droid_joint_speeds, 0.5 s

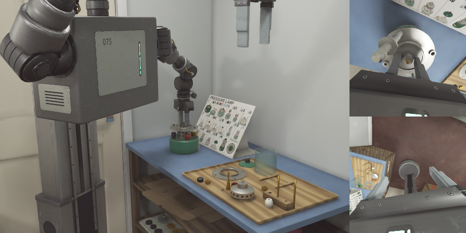R joints 140 -1 -130 69 -75 61 150, 555 -102 607, 0 0 -100, 0 -100 0, 110. L joints 95 124 -135 50 -55 22 -88, -143 803 144, 0 0 -100, 92 -38 0, 36. Torso joints 892. Base. Camera 832 -853 639, -51 83 -23, 85 52 -2

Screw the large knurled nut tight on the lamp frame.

[0.00, 0.00, 0.00, 0.00, 0.00, 0.00, 0.00, 0.00, 0.29, 0.07, 0.33, -0.24, -0.40, -0.37, 1.48, 0.68, 0.000, 0.000, 0.000, 0.000]
